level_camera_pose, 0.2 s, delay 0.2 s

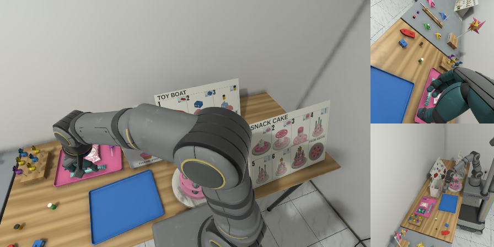R -294 505 259, 24 97 8, -97 24 6, 32, tips 12 17 104, 18 62 106, 3 61 105. Base. Camera 772, 0 75 67, 100 0 0
R426626315524597508403524506032t500500500i500500500m500500500 B500500500

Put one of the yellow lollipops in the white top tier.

R427626315524597508403524506031 B499549500
